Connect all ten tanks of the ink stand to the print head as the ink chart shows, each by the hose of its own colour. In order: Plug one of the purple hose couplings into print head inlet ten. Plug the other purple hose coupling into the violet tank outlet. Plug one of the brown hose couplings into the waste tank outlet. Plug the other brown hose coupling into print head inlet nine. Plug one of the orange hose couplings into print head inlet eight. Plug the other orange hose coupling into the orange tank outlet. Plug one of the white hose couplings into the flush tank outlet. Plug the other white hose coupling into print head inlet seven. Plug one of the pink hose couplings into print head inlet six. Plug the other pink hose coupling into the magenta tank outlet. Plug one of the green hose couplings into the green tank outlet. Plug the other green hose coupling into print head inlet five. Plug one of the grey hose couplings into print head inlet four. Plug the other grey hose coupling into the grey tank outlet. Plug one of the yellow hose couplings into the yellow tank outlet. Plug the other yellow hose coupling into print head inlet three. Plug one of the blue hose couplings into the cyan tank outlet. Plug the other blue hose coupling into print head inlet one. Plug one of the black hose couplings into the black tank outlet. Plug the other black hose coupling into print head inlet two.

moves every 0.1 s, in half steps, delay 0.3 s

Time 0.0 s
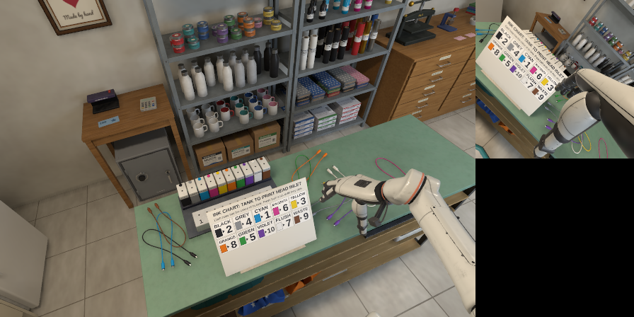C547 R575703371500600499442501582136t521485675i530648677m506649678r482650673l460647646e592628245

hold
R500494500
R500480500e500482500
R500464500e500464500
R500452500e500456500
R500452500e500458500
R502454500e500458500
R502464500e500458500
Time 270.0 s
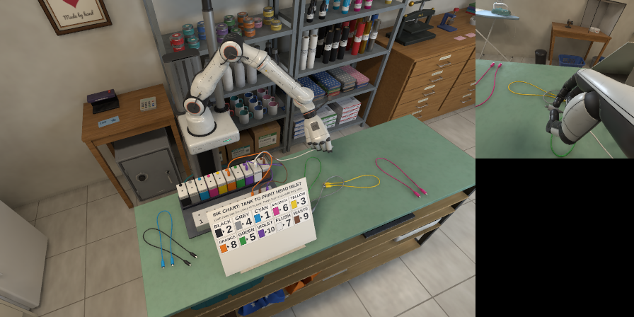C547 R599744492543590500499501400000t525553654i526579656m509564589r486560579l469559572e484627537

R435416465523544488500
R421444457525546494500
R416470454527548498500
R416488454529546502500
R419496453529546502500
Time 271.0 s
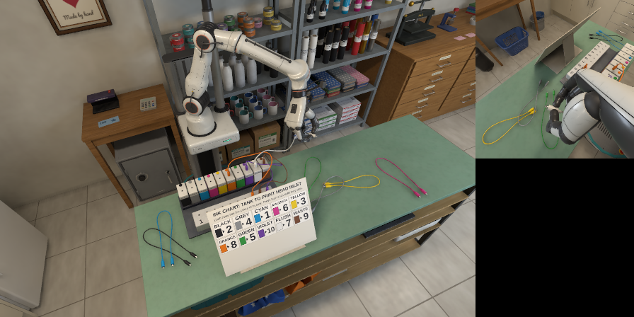C547 R569710475555583494433539437000t525553654i526579656m509564589r486560579l469559572e460615535

R431500460532544498500
R431500460533544496500
R431500460533544496500
R430500462533542496500
R430500462534542495500
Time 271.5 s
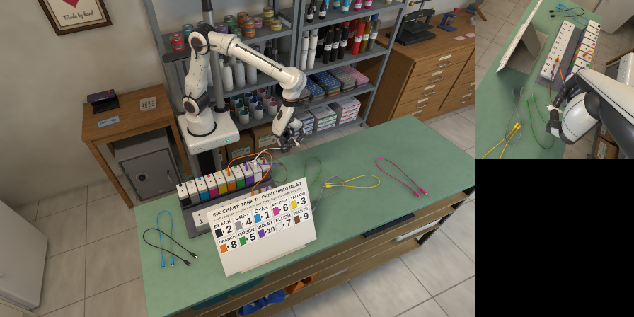C547 R551710465554584496417553483000t525553654i526579656m509564589r486560579l469559572e456615530

R430500462533542492500
R431502463533542492500
R432502466533542492500
R431500463531542491500
R429500464532542489500
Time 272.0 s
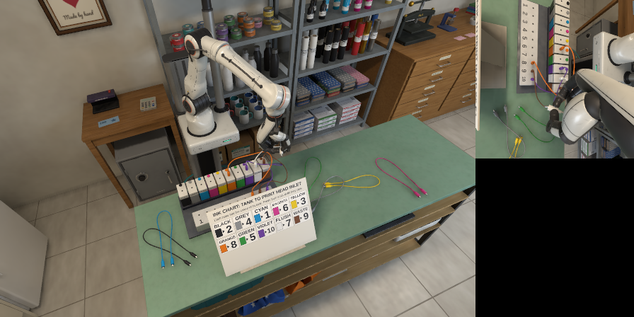C547 R533710454558582499423555533000t525553654i526579656m509564589r486560579l469559572e453615522

R429502464532540486500
R429504464532540486500
R426504464530540485500
R426508464531540484500
R426516464531540484500
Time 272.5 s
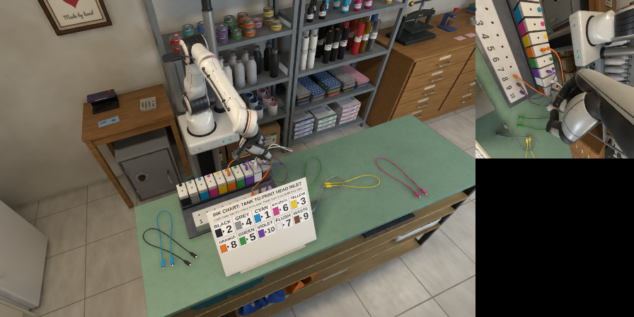C547 R515710444565576499450544574000t525553654i526579656m509564589r486560579l469559572e448617513

R434532467533538485500
R457562479538532483500
R482588491542524485500
R497596498530514490500
R499588502515506495500
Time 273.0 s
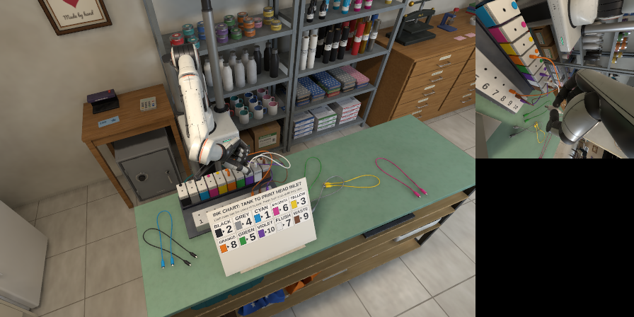C547 R497714434574567494488522597000t525553654i526579656m509564589r486560579l469559572e439621502

R498568503
R498548503
R499524502
hold
hold
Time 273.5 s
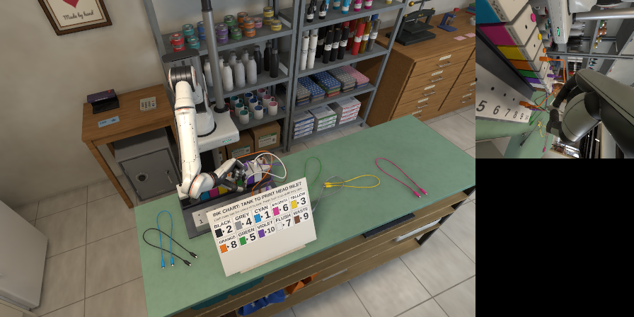C547 R495736433579561500501499600000t525553654i526579656m509564589r486560579l469559572e438634484

hold
hold
hold
R501500503
hold
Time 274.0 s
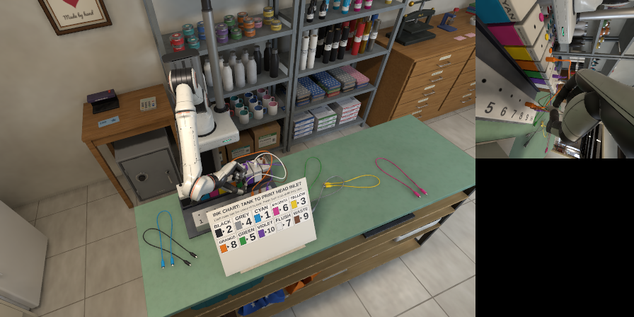C547 R495739433579562499501500600000t525553654i526579656m509564589r486560579l469559572e438634483

hold
hold
R498512503502500497500
R499528502503500495500
R499542502503502490500
R501546503503502488500
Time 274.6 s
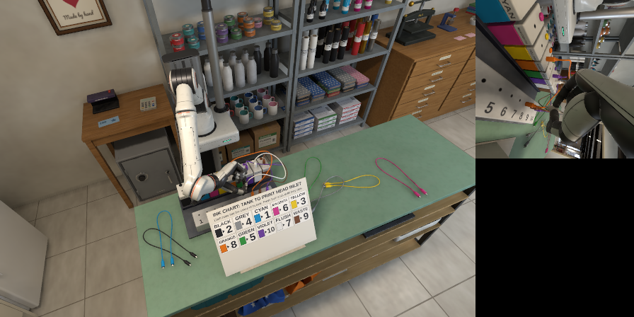C547 R495740433579562499501500600000t525553654i526579656m509564589r486560579l469559572e438634483

R501548503502502489500
R499544502502500492500
R499536502
R499524502499502497500
R499516502
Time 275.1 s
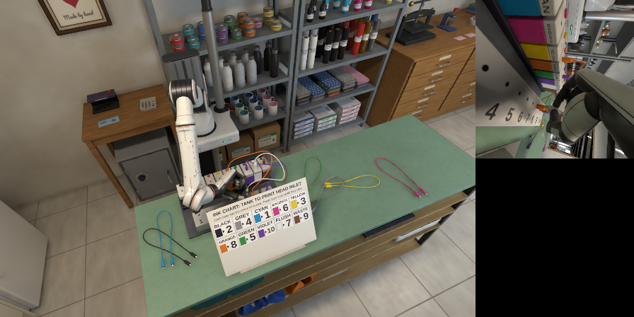C547 R496752433584555501502496600000t525553654i526579656m509564589r486560579l469559572e438642476

R497512501
R499508502
R499506502
R496504502
R493500500
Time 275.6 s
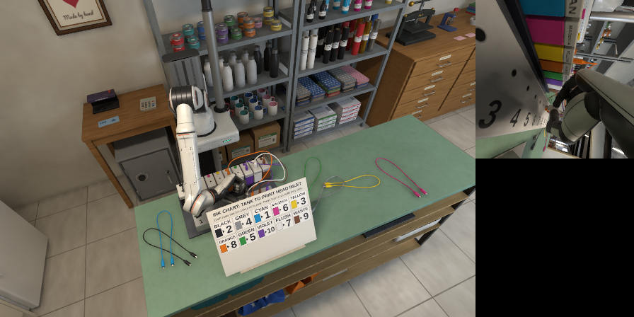C547 R496758433585553501502496600000t525553654i526579656m509564589r486560579l469559572e437647472

R490502501
R488502500
R485500502
R481500500
R486502501
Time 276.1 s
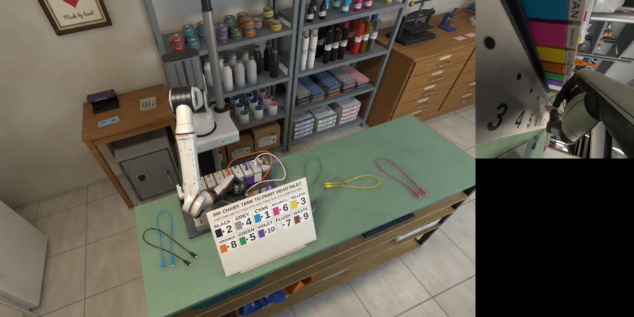C547 R495758433585553500502496600000t524553654i526579656m509564589r486560579l469559572e437647472

R495504501t505522487r500501500
R496504502
hold
hold
hold
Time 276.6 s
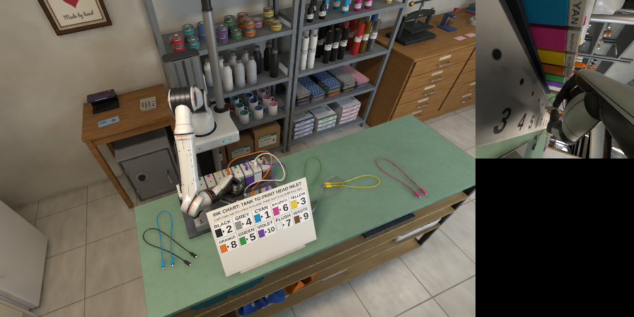C547 R493758433585553500502496600000t523553654i526580657m509564589r486561579l469559572e436648472

R495506501
R495508501
R496510502
R496512502
R497512501
R497514501
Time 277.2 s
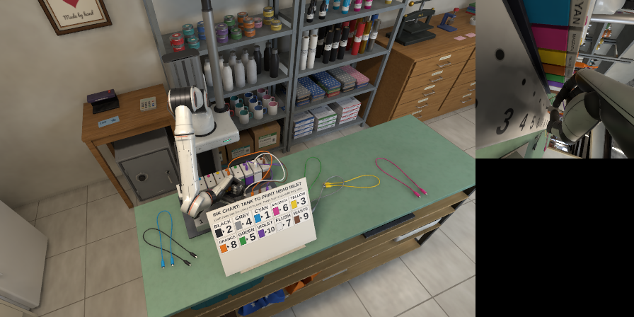C547 R493759433585553500502496600000t523553654i526580657m509564589r486561580l469559572e436648471

R497516501
R497514501
hold
hold
R497504501t503511494i502489494
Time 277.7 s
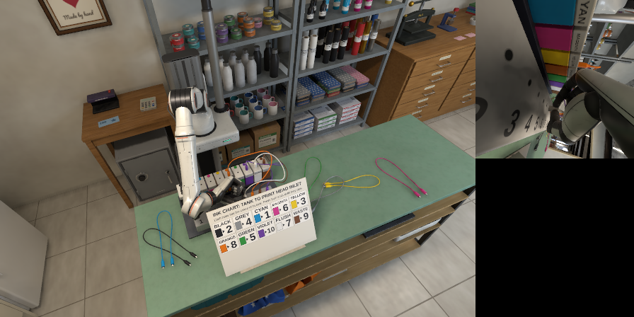C547 R493761432585553500502496600000t523553654i526580657m509564589r486561580l469559572e436649471

R497500501t501500500i500499500
R495496501t500499500i500501500
R493492500t500498500i500502500
R488482500t500498500i500502500
R483470501t500497500i500503500
R482456503t500492500i499509499m500499506r500497504l501498505
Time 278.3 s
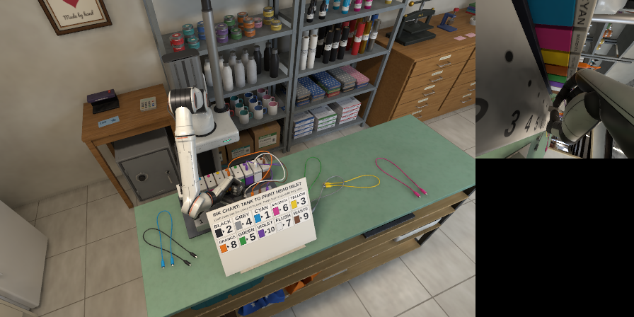C547 R493761433585553500502496600000t524552654i526581657m509564589r486561580l469559572e436649471

R484444504t500489501i498511499m500499508r500495505l500498504
R487426502m500499508r500498508l501497508
R487408502m500500508r500499505l501499505
R489398503t501498500m500499508r500500504
R492396502r500500503l501500502
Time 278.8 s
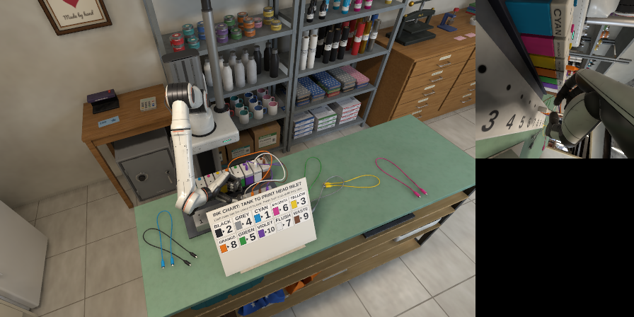C547 R489751432585553500503496600011t523545654i525590656m509563594r486558583l469557575e434643475

R497410501503498499500i500499500r500500503l500500502
R501436503r500500503l500500502
R502468501m499500501r500500503l500500503
R502488501r500500503
hold
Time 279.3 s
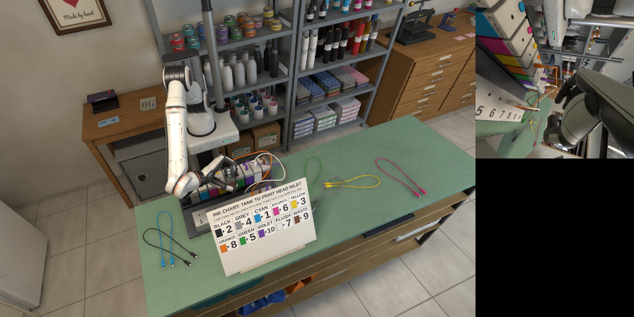C547 R486726432584554500503496600018t524539655i524594656m509562604r486557590l470556581e433632486

hold
R498478503
R498456503
R499444502
R501452503
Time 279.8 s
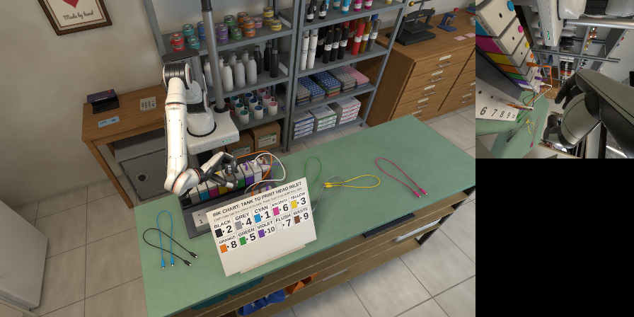C547 R487722432585553501502495600017t524539655i524594656m508561605r486557594l469556584e433631487

R501472503
R501490503
hold
R499498502
hold
